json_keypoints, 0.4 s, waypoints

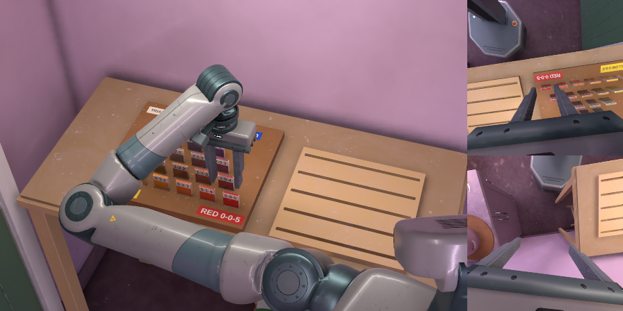R 681 -21 241, 0 0 -100, 0 100 0, 128. L 306 573 157, 1 0 -100, -29 96 0, 46. Base. Camera -500 -86 1316, 54 43 -72, 59 -81 -3
{"right": {"points": [681.0, -20.6, 361.1, 680.6, -94.8, 241.3, 680.7, 53.2, 241.0]}, "left": {"points": [305.4, 573.0, 276.6, 296.6, 604.6, 156.5, 315.6, 541.3, 156.6]}, "base": [0.0, 0.0, 0.000]}

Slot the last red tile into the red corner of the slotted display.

{"right": {"points": [680.7, -20.6, 361.0, 680.5, -94.8, 241.1, 680.6, 53.2, 240.9]}, "left": {"points": [271.8, 562.4, 306.4, 262.9, 593.9, 186.3, 281.7, 530.6, 186.5]}}
